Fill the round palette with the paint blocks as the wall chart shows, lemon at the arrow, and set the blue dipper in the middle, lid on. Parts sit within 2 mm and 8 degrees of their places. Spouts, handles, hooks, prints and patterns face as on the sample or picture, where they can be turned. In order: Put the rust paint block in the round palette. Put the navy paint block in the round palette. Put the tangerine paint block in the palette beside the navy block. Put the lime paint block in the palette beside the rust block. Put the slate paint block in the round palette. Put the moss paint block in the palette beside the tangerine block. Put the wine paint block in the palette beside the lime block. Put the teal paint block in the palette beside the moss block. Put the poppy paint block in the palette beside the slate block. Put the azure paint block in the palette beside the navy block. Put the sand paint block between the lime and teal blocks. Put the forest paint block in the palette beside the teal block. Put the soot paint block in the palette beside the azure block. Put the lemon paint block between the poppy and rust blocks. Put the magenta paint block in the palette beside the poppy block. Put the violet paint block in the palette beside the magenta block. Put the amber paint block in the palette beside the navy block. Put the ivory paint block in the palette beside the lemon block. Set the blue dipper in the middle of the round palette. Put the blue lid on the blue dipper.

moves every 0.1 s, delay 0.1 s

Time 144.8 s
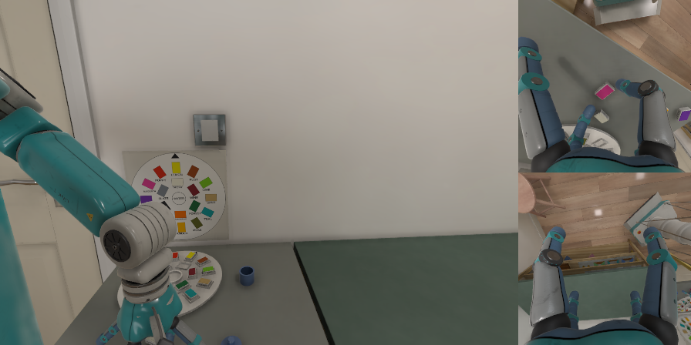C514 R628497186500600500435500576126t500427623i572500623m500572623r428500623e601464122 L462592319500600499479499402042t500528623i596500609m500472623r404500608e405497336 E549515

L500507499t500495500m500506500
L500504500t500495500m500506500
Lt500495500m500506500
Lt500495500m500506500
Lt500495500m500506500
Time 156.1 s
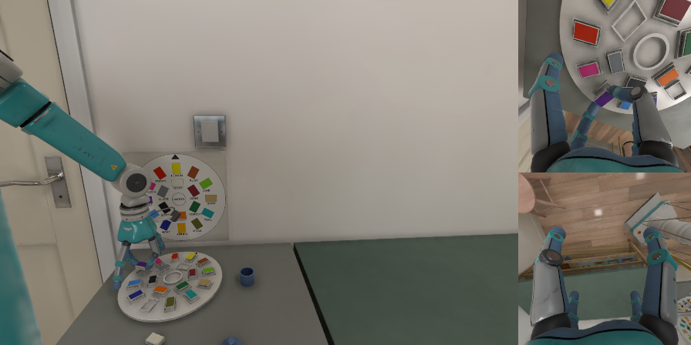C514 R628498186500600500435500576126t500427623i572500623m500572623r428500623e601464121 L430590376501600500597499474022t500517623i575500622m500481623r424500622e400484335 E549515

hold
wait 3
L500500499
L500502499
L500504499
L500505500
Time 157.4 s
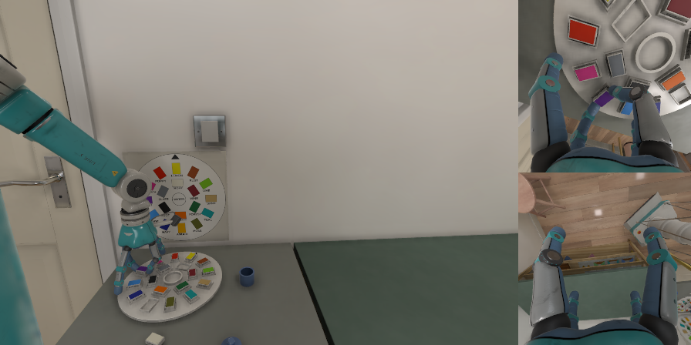C514 R628498186500600500435500576126t500427623i572500623m500572623r428500623e601464121 L430593376501600500597499474022t500517623i575500622m500481623r425500622e401486335 E549515

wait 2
L500498499t500496498m500507497
Lt500501500m500501500
Lt500502500m500499500
L499499500t500502500m500497500
Lt500503500m500496500
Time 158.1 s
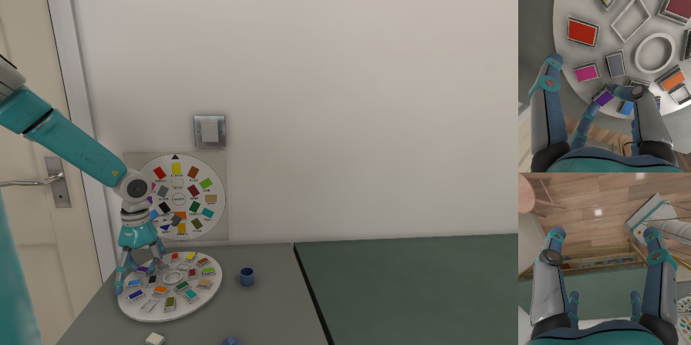C514 R628498186500600500435500576126t500427623i572500623m500572623r428500623e601464121 L430593376501600500597499474026t500519623i575500622m500480623r425500622e401486335 E549515

Lt500507500i506500497m500493500r494500497
L500496500t500507500i513500493m500495500r488500494
L500492500i514500492m500496500r484500490
L500486499i513500491r486500490
L500483496i510500493
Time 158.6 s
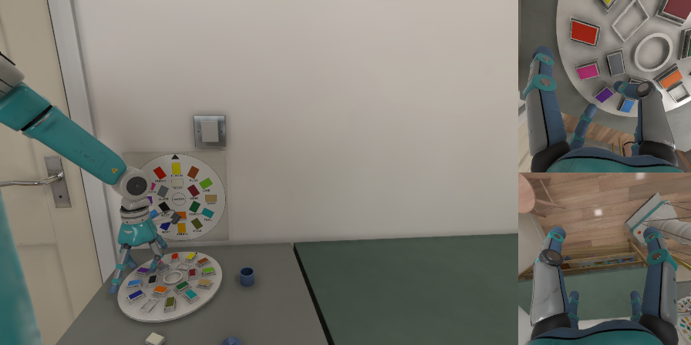C514 R628498186500600500435500576126t500427623i572500623m500572623r428500623e601464121 L430589375501600500597499474040t500527623i590500613m500473623r411500614e400484335 E549515

L501487487i507500495r494500495
L502492475500499500500i505500496r494500495
L503496459500498500500
L504498446500497500500r494500495
L505499437500497500500i502500498r497500497
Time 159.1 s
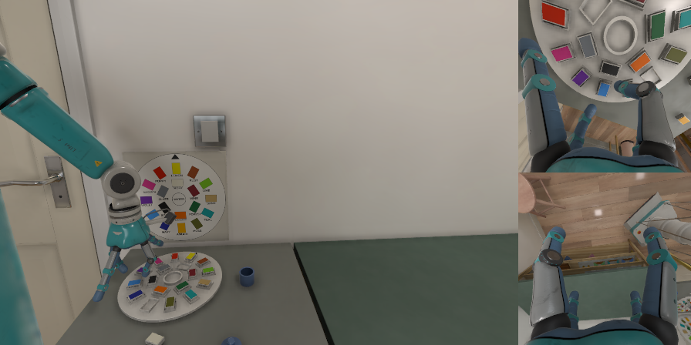C514 R628498186500600500435500576126t500427623i572500623m500572623r428500623e601464121 L432586355500600500597500477040t500527623i594500610m500473623r405500610e397474333 E549515

L505499435500497500500r497500497
L505500433499496500500r499500499
L505500434499496499500
L505503441500497499500
L505506452500498500500
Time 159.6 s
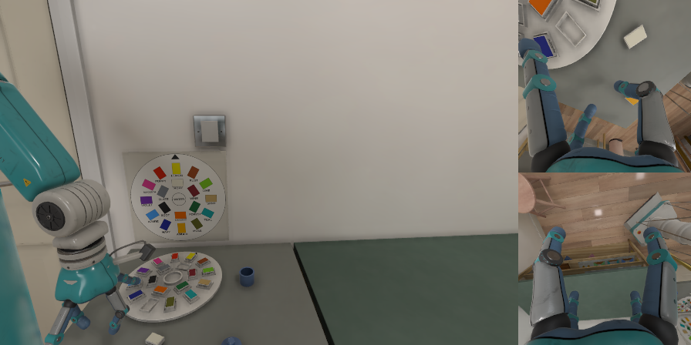C514 R628498186500600500435500576126t500427623i572500623m500572623r428500623e601464121 L434587323501600500598499482040t500527623i595500610m500473623r404500608e394473330 E549515

L503509470500498500500
L501510485
L500507494
L500503498
L500501500
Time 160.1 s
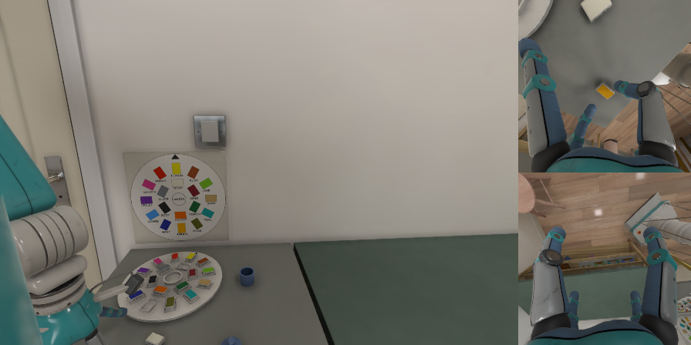C514 R628498186500600500435500576126t500427623i572500623m500572623r428500623e601464121 L435591314501600500599499484040t500527623i595500610m500473623r404500608e392481329 E549515

hold
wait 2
L500500500t500495500i502500498m500504500
L500503499
L499507499t500495500m500504500
L499509499t500495500m500504500
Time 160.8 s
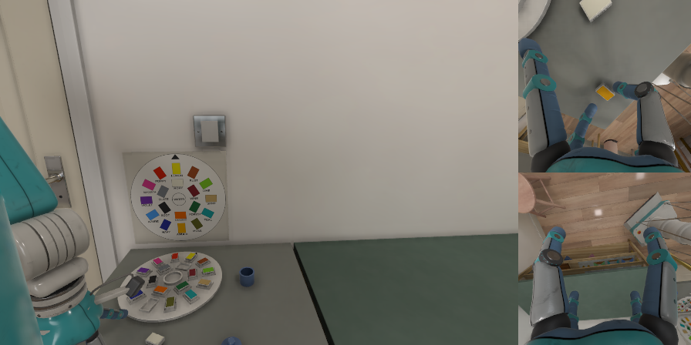C514 R628498186500600500435500576126t500427623i572500623m500572623r428500623e601464121 L435593314501600500599499484034t500523623i594500610m500476623r404500608e392483329 E549515

L500508499t500495500i502500498m500504500
L500504499t500495500m500504500
L500501500t500495500m500505500
Lt500495500m500505500
Lt500495500
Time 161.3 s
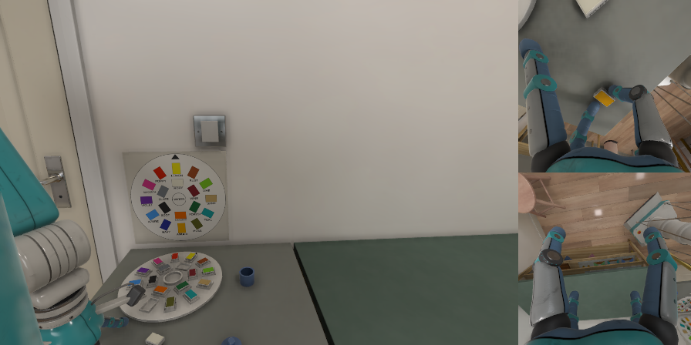C514 R628498186500600500435500576126t500427623i572500623m500572623r428500623e601464121 L435596314501600500599499484021t500516623i594500611m500481623r404500608e392485328 E549515

L499499500t500495500m500505500
L499497500t500495500m500505500
L500494499t500499499m500502499
L500487499t500496497i501500499m500507496r502500502
L500481501t500493495i498500501m500512493r505500504
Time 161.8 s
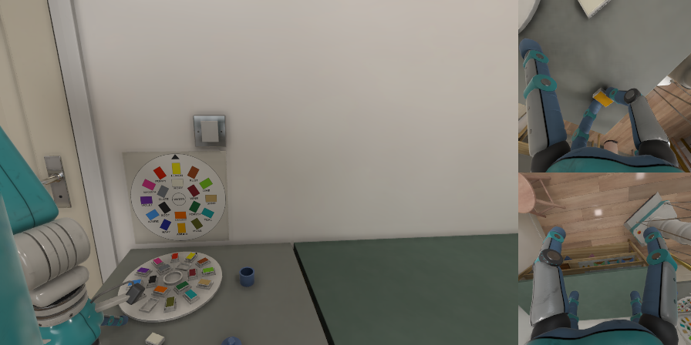C514 R628498186500600500435500576126t500427623i572500623m500572623r428500623e601464121 L435594314501600500599499484015t500512624i594500611m500484624r404500609e392483329 E549515

L502480508t500491495i495500504m500513493
L504483516500501500500i495500504r505500504
L508489530500503500500i496500503r505500504
L511495543500504500500i497500502r505500504
L514499552500504500500r506500504
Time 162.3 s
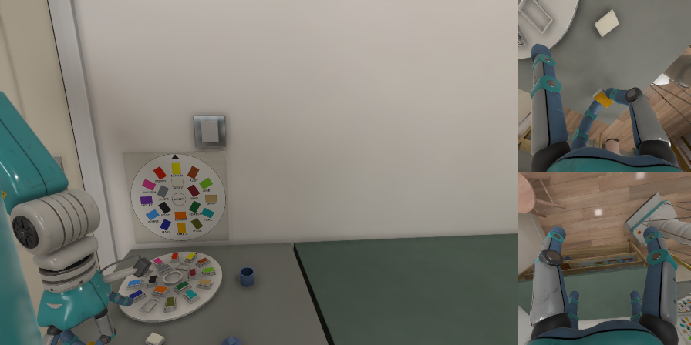C514 R628498186500600500435500576126t500427623i572500623m500572623r428500623e601464121 L438586324501600500598499481013t500511623i587500616m500486622r410500614e395474331 E549515

L514500554500504500500r506500504
L512502548500504500500
L510504538500503500500i501500499r505500503
L506506522500502500500
L502506510
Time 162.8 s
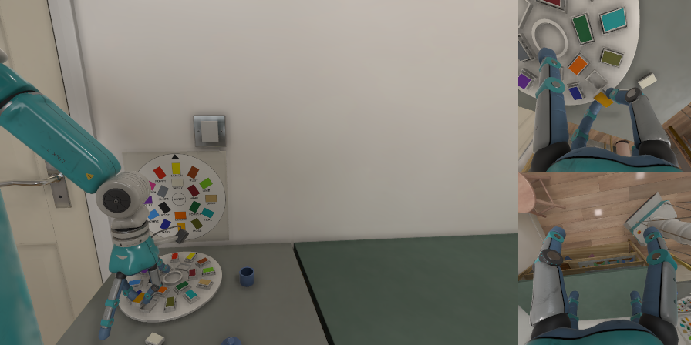C514 R628498186500600500435500576126t500427623i572500623m500572623r428500623e601464121 L445588349501600500597499475012t500511623i582500619m500486622r418500619e399480334 E549515

L500504503r503500501
L500502500
hold
Lr503500501
hold
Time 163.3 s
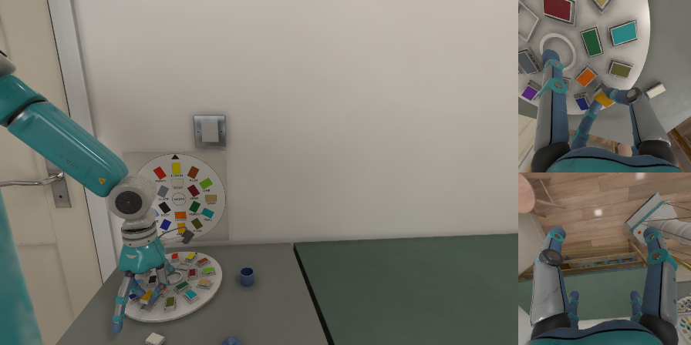C514 R628498186500600500435500576126t500427623i572500623m500572623r428500623e601464121 L445590350501600500597499474012t500511623i580500620m500486622r424500621e399482334 E549515

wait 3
L500500500500501500500
L501502500
L501504499
L500505499
L500505500
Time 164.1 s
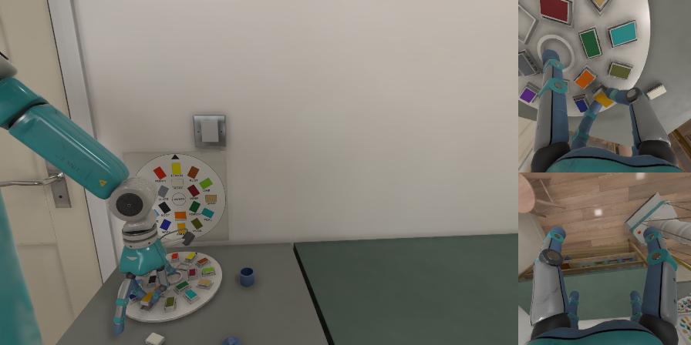C514 R628498186500600500435500576126t500427623i572500623m500572623r428500623e601464121 L445592350501600500596499474012t500511623i580500620m500486622r424500621e399484335 E549515

hold
L500500500
Le501498501
hold
hold
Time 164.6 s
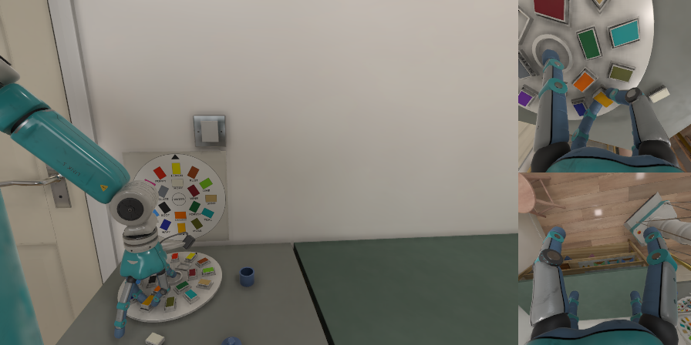C514 R628498186500600500435500576126t500427623i572500623m500572623r428500623e601464121 L445593350501600500596499474012t500511623i580500620m500486622r424500621e400484335 E549515

hold
Lt500496498i502500499m500506497
L500498499t500501500i501500500m500501500
L500499499t500502500m500498500
Lt500503500m500497500
Lt500503500m500496500
Lt500509500i504500497m500492500r494500497
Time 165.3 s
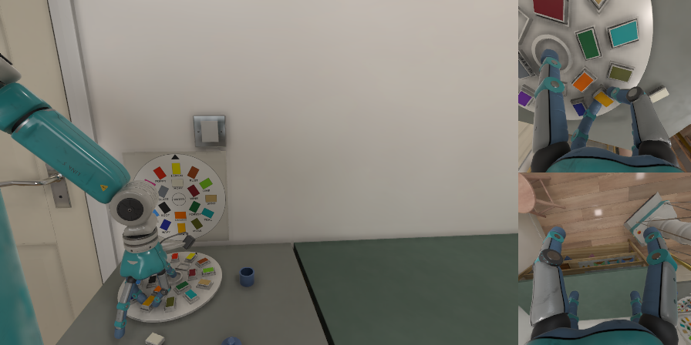C514 R628498186500600500435500576126t500427623i572500623m500572623r428500623e601464121 L445593350501600500596499474019t500515623i581500620m500483623r424500621e400484335 E549515

L500496500t500513500i509500494m500489500r487500493
L500492500i511500492r486500492
L500486499500501500500t500507500i511500492r487500491
L501482496500502500500i507500494r491500493
L507486486500507500500i506500495
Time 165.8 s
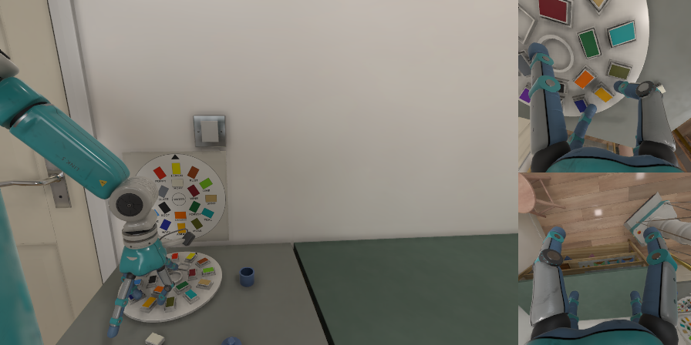C514 R628498186500600500435500576126t500427623i572500623m500572623r428500623e601464121 L446588349501600500596499472042t500528623i592500612m500472623r408500612e399480335 E549515

L514493475500512500500i503500497r496500497
L519500465500517500500i503500497
L521505461500519500500i502500498
L516509470500515500500i502500498
L509510482500508500500
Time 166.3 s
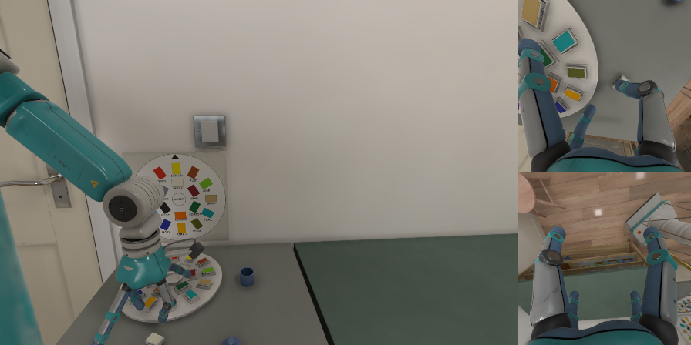C514 R628498186500600500435500576126t500427623i572500623m500572623r428500623e601464121 L454588334501600500585499448043t500528623i595500609m500472623r404500608e400486335 E549515

L503508492500503500500
L501504498
L500501500
hold
hold
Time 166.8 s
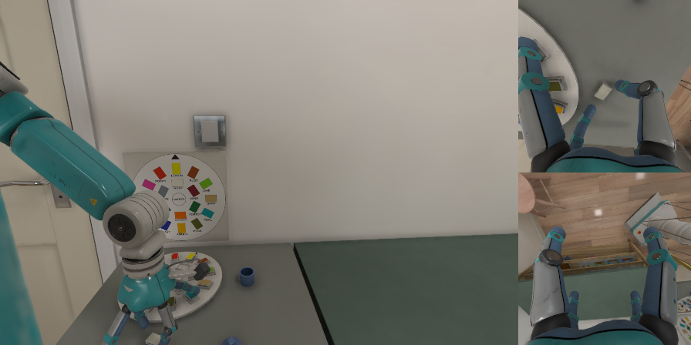C514 R628498186500600500435500576126t500427623i572500623m500572623r428500623e601464121 L456591331501600500583499444043t500528623i596500608m500472623r404500609e401490335 E549515

L499500500t500498500m500502500
L499501501500501500500t500497499i499500501m500504499
L499504501t500498500i501500500m500502500
L499506501500501500500t500498499i500500501m500503499
L498507501t500500501i501500500m500500501
L499507500t500498499i499500501m500503499
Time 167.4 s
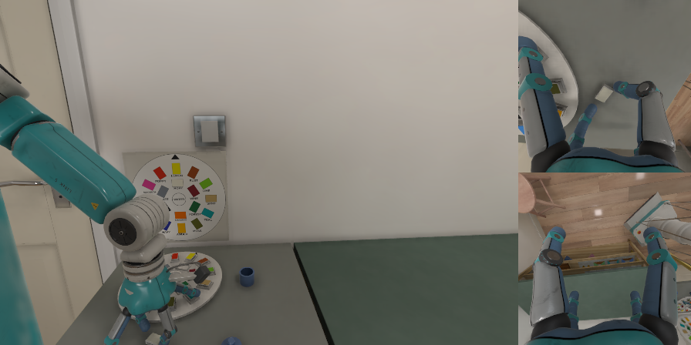C514 R628498186500600500435500576126t500427623i572500623m500572623r428500623e601464121 L455594332501600500582499443037t500525622i596500609m500475622r404500609e401492335 E549515

L499505500t500494499i497500502m500508498r502500502
L500502500t500501501i499500500m500499501r500500499
L500500499t500502501i501500499
Lt500504501
Lt500504501r498500498
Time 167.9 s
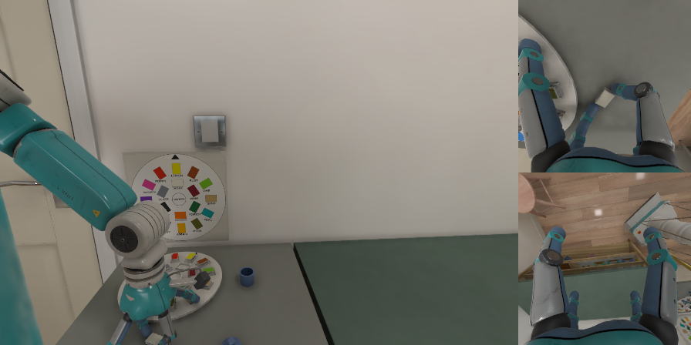C514 R628498186500600500435500576126t500427623i572500623m500572623r428500623e601464121 L455596332501600500582499443033t500523622i595500609m500477622r406500611e402493335 E549515

L499500500t500504501m500497501r498500498
Lt500498501m500502501r497500497
L499499500t500496501m500504501
hold
Lt500494500m500506500
Lt500494500m500506500
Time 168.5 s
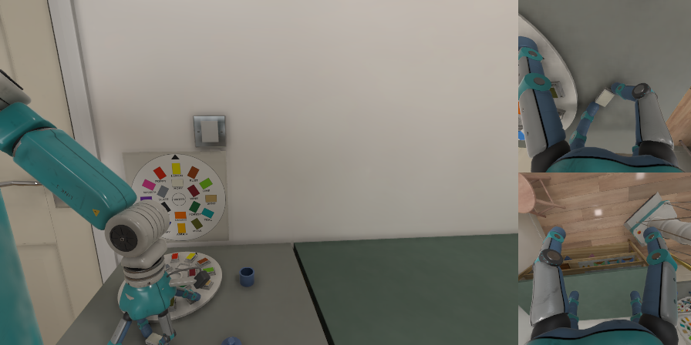C514 R628498186500600500435500576126t500427623i572500623m500572623r428500623e601464121 L455596332501600500582499443028t500521624i596500608m500479624r407500612e401493335 E549515

Lt500494500m500506500
L500499499t500497498m500504498
L500497499t500494496i497500502m500510495r498500498
L500494500t500491495i495500504m500515492r501500501
L499485501i495500504r504500503
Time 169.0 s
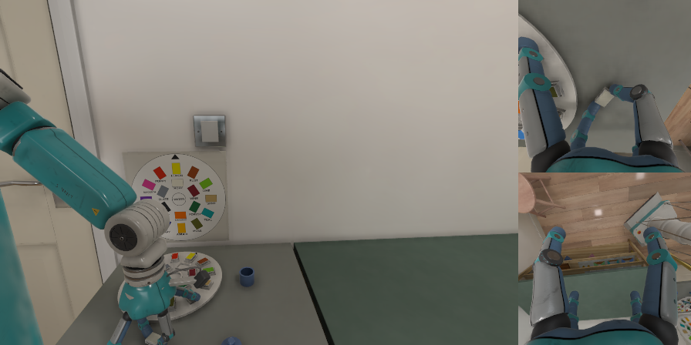C514 R628498186500600500435500576126t500427623i572500623m500572623r428500623e601464121 L455595332501600500582499443023t500518623i594500610m500482623r408500612e401492335 E549515

L499478503i495500504r505500503
L499479514500498500500i495500504r505500503
L499485527499496500500t500490496i495500504r506500504
L498492544498493501500i494500504m500513494r506500503
L497497558498491501500
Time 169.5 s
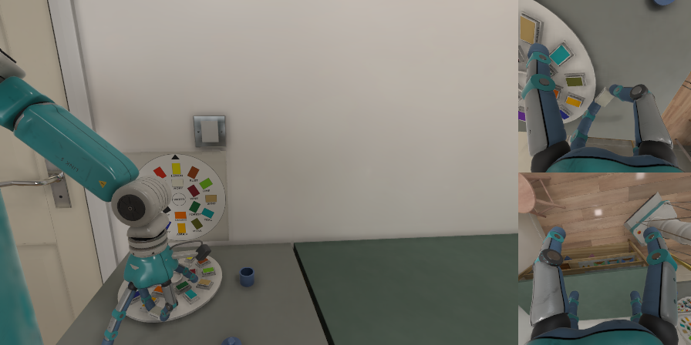C514 R628498186500600501435500576126t500427623i572500623m500572623r428500623e601464121 L455587343500600499585499448023t500518623i587500616m500482623r416500618e402484336 E549515

L497499565499490501500i494500504r506500503
L496499566499490501500i494500503r505500503
L496501559499491500500
L497503551499493500500i496500502r504500502
L498506535499495500500i495500502
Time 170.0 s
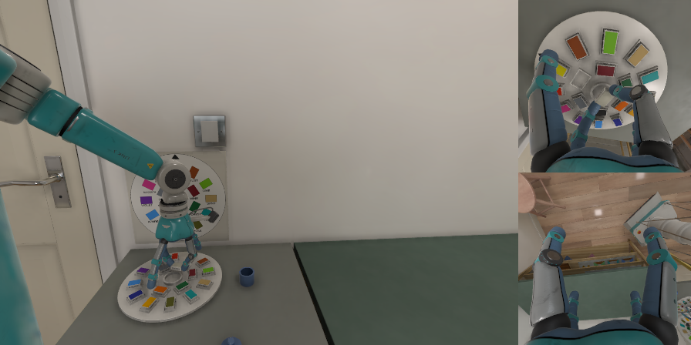C514 R628498186500600500435500576126t500427623i572500623m500572623r428500623e601464121 L453588376499600495593499463023t500518623i579500620m500482623r423500621e409492340 E549515

L498507518
L498505507501499501500
hold
L499500499
hold
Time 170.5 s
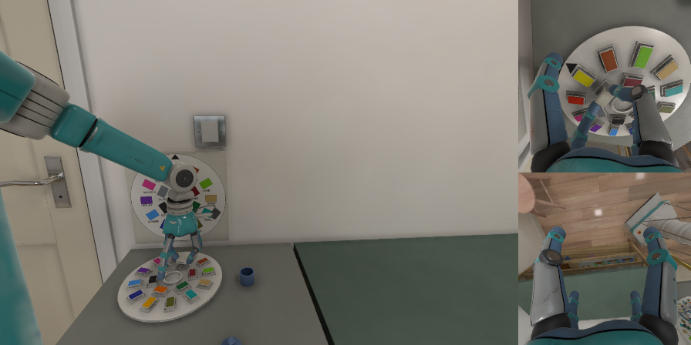C514 R628498186500600500435500576126t500427623i572500623m500572623r428500623e601464121 L453590381499600495594499465023t500518623i576500621m500482623r425500622e412495340 E549515

hold
L500499500
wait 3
L500499499500501500500
L500499499500503499500
L500500500501507499500
L499501500502509499500
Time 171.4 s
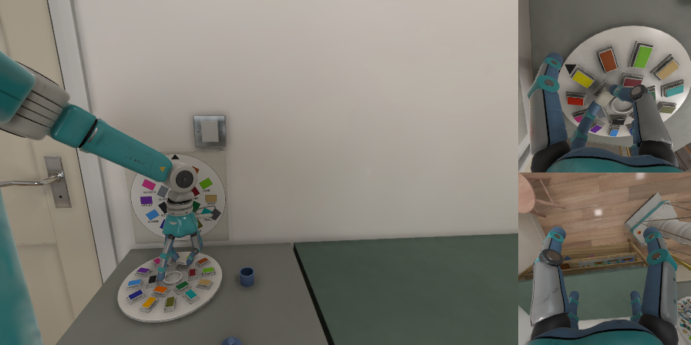C514 R628498186500600500435500576126t500427623i572500623m500572623r428500623e601464121 L453590381499600496592499460023t500518623i575500621m500482623r425500622e412495340 E549515

L499503500502508500500
L499504500501505500500
L500504500
L500503500e504500502
Le503499502
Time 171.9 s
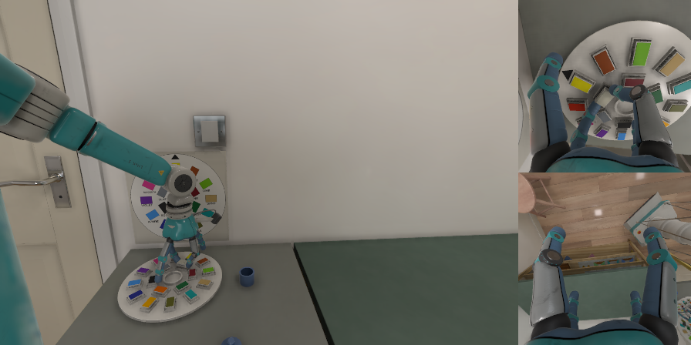C514 R628498186500600500435500576126t500427623i572500623m500572623r428500623e601464121 L453593381499600498588499453023t500518623i575500621m500482623r425500622e413496340 E549515

L500500500
hold
hold
Lt500495498m500506498
L500499499t500499500m500500501
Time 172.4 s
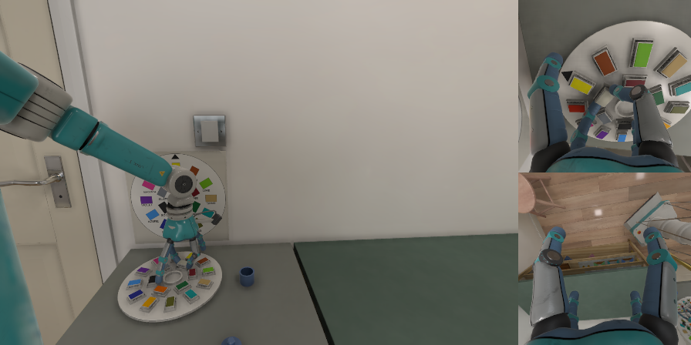C514 R628498186500600500435500576126t500427623i572500623m500572623r428500623e601464121 L453593382499600498588500453023t500519624i575500621m500482623r425500622e413496341 E549515

Lt500501500m500498500
L499500500t500503500m500497500
Lt500504499m500496499
Lt500505499i506500497m500494500r494500497
L500497499i511500494m500493501r487500493
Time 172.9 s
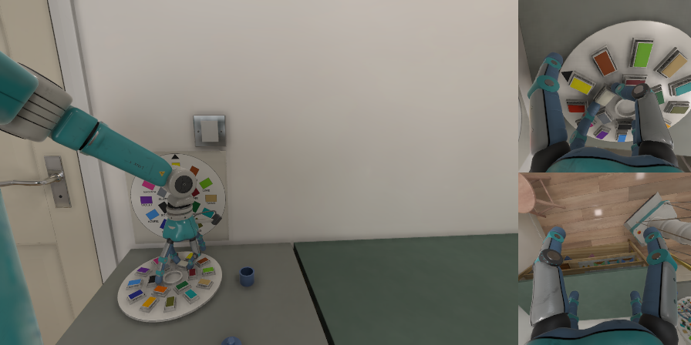C514 R628498186500600500435500576126t500427623i572500623m500572623r428500623e601464121 L453593382499600498588500453031t500523623i576500621m500479622r424500622e413496341 E549515

L500493499t500502500i515500491m500496501r486500492
L500486500i512500493r487500492
L502481500i508500495r490500493
L509482497i506500495r493500494
L519487494i505500496
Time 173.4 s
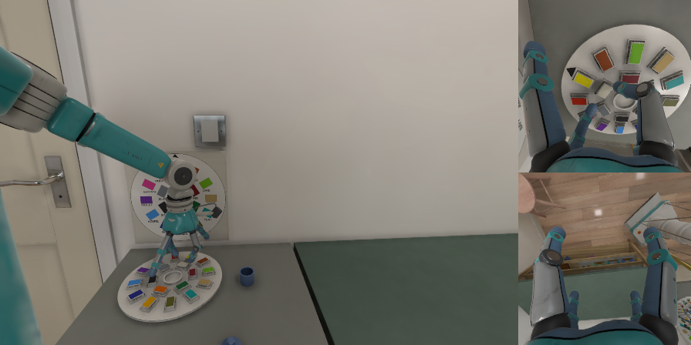C514 R628497186500600500435500576126t500427623i572500623m500572623r428500623e601464121 L455586381500600498588499453037t500525623i592500612m500475623r406500611e412492341 E549515

L535493490r497500497
L549497486501500499500r498500498
L557499484r498500498
L559499484
L552500485501501500500r498500498
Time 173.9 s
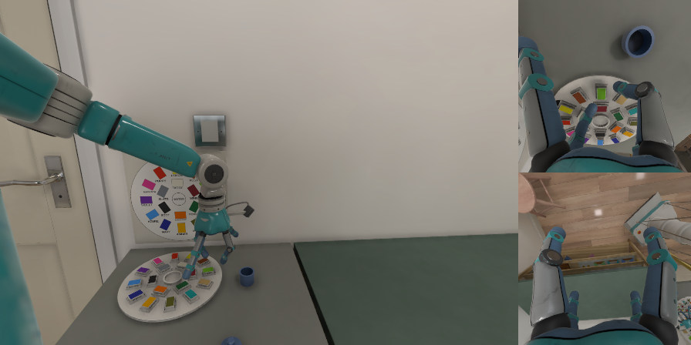C514 R628498186500600500435500576126t500427623i572500623m500572623r428500623e601464121 L481585374501600499588499453037t500525623i596500609m500475623r408500612e423497344 E549515

L542502488r498500498
L526503492r498500498
L512503496r498500498
L504501499
L501500499
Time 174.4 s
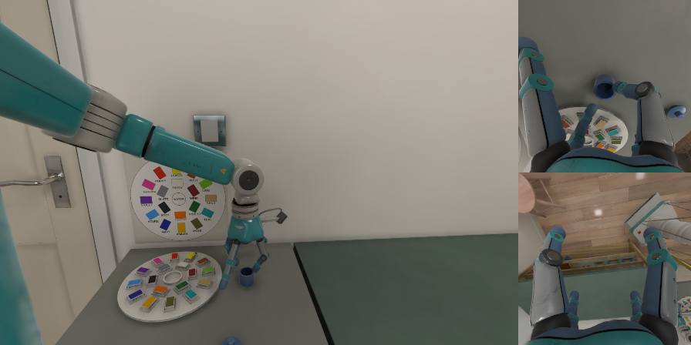C514 R628497186500600500435500576126t500427623i572500623m500572623r428500623e601464121 L494587370500600500588499452037t500525623i596500609m500475623r410500614e433502345 E549515

L499500500r496500497
hold
L499499500
Lr497500497
Lt500504500m500496500r497500497
Lt500505500m500495500r497500497
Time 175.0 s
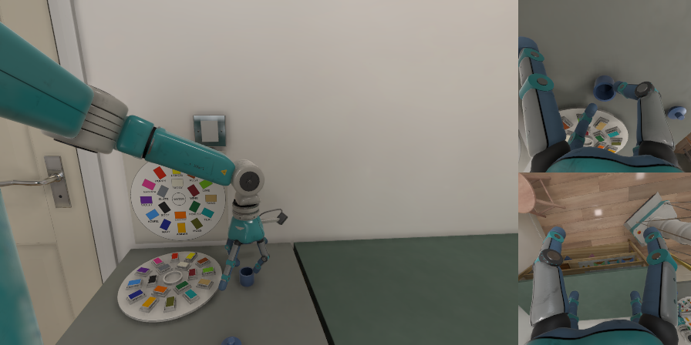C514 R628498186500600500435500576126t500427623i572500623m500572623r428500623e601464121 L494587370500600500588499452038t500526623i596500609m500474623r407500612e433502345 E549515

Lr498500498
L499500500
L499503500
L500508499r496500496
L500511499501500499500
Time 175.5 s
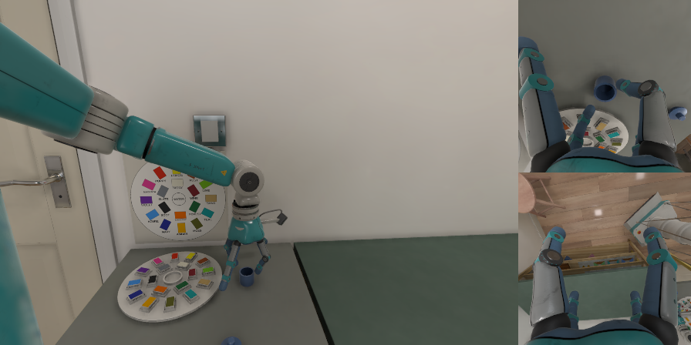C514 R628498186500600500435500576126t500427623i572500623m500572623r428500623e601464121 L494588370500600500588499452047t500530623i596500609m500470623r408500613e433503345 E549515

L500510499
L499506500500500500500
hold
L500499499
hold
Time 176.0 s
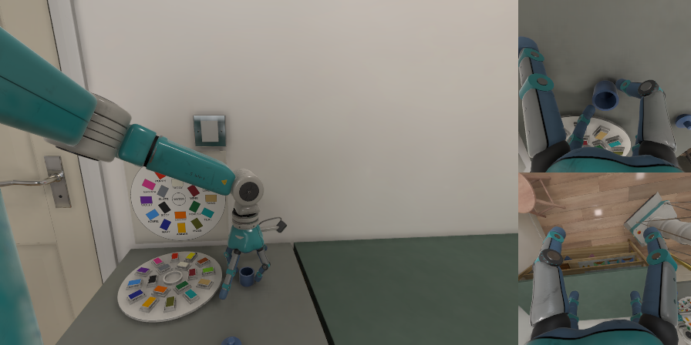C514 R628498186500600500435500576126t500427623i572500623m500572623r428500623e601464121 L494592370501600500588499452047t500530623i596500609m500470623r408500612e434505344 E549515

hold
L500498500t500496500m500505500
Lt500495500
Lt500495500m500505500
Lt500495500m500506500
L499499500t500495500m500505500
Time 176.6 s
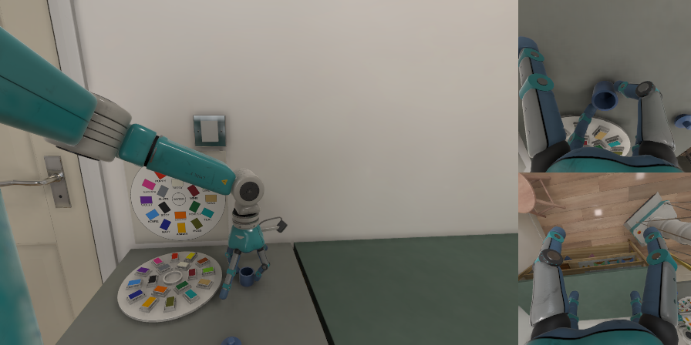C514 R628498186500600500435500576126t500427623i572500623m500572623r428500623e601464121 L494592370501600500588499452038t500525623i596500609m500474623r408500612e434505344 E549515

Lt500495500m500506500
L499497499t500498499m500503499
L499493499t500495498i499500501m500508497r497500497
L499486500t500492496i496500503m500513494r499500500
L498479500t500491496i494500505m500514494r503500502
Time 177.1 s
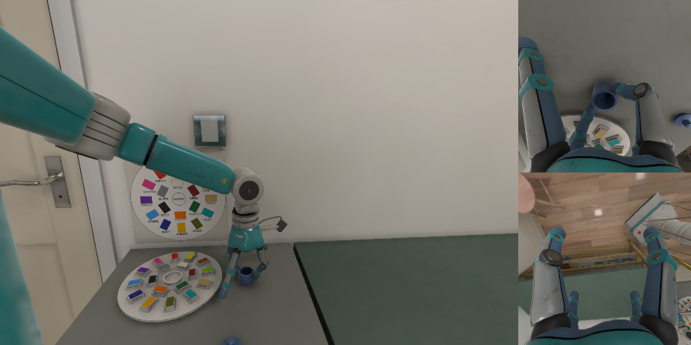C514 R628498186500600500435500576126t500427623i572500623m500572623r428500623e601464121 L494589370501600500588499452032t500523623i595500610m500478623r408500612e433504345 E549515

L490479499t500490496m500515494r504500503
L478484500i495500504m500514494r505500504
L460491500i495500504r506500504
L447496499i494500504
L439498499
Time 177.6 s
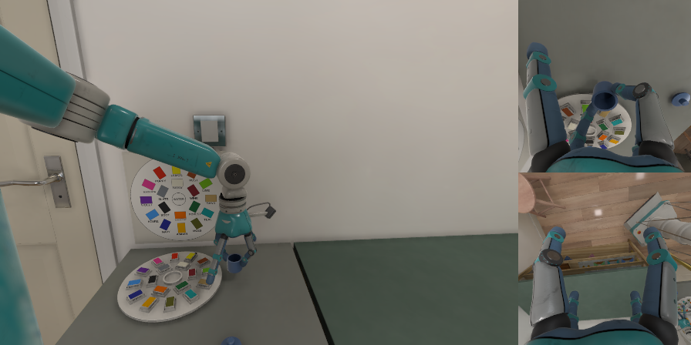C514 R628498186500600500435500576126t500427623i572500623m500572623r428500623e601464121 L478583370501600500588499452031t500522623i588500616m500478623r415500617e419494343 E549515

L438499499i496500502r504500502
L444502500i496500503r505500503
L454504500i495500503r505500503
L471506500
L486506500i499500500
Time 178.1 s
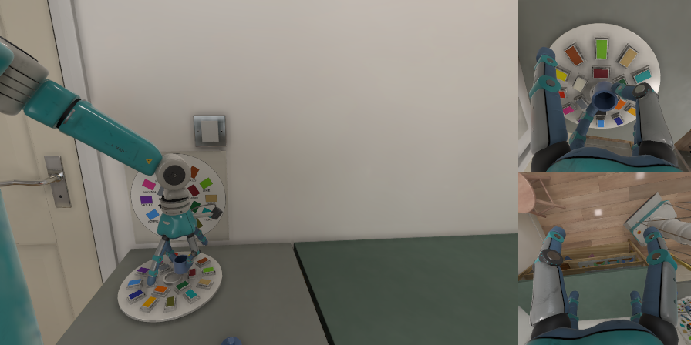C514 R628497186500600500435500576126t500427623i572500623m500572623r428500623e601464121 L452584370501600500588499452031t500522623i581500620m500478623r420500620e405485338 E549515

L494505500i499500500
hold
L500500499i497500501
hold
Li497500501
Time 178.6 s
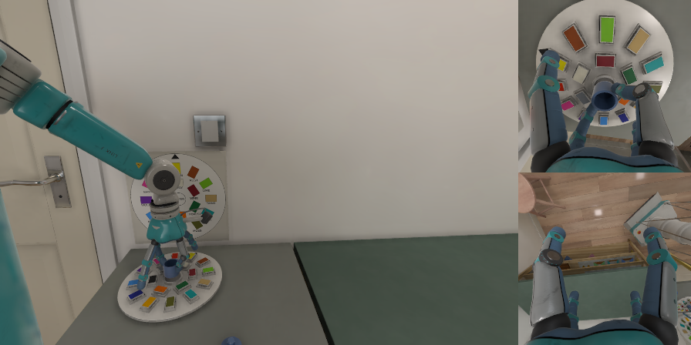C514 R628498186500600500435500576126t500427623i572500623m500572623r428500623e601464121 L450587370501600500588499452031t500522623i576500621m500478623r422500621e405485338 E549515

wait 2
L500499500
L500501500
L500503500
L500505500
L499506500
